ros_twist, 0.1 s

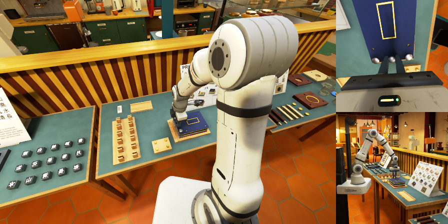R 445 174 67, 0 0 -100, -92 -39 0, 19. Base. Head 9 49. Camera 0 162 667, 65 10 -75, 16 -99 0

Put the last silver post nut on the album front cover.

twist: {linear: {x: 0.000, y: 0.000, z: 0.000}, angular: {x: 0.00, y: -0.01, z: -2.25}}
gripper: {position: 0.000}
cmd_vel: {linear: {x: 0.000, y: 0.000}, angular: {z: 0.00}}
head: {pan: 0.00, tilt: 0.00}
